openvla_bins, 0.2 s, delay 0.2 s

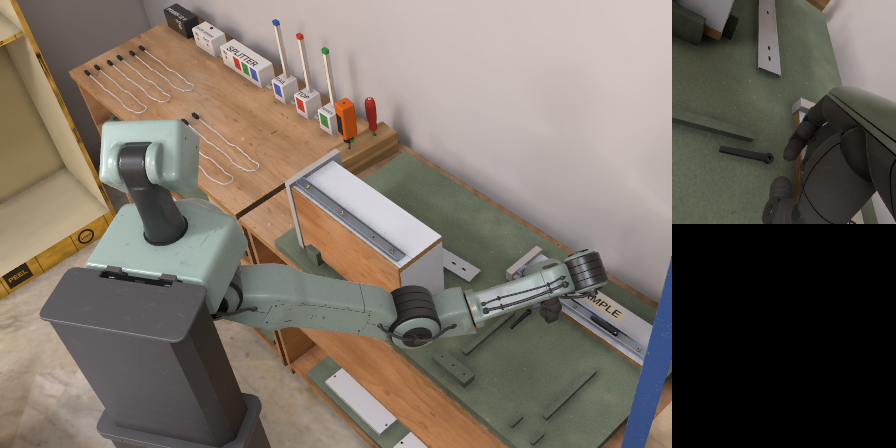R 451 187 1744, 14 72 67, -31 -61 73, 10, tips 22 36 129, 23 77 130, 8 52 90, -14 48 79. Base. Camera 2252, -13 -69 -71

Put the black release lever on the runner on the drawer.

117 133 135 129 136 136 21 128 128 128 128 128 128 128 128 128 128 128 128 128 128 128
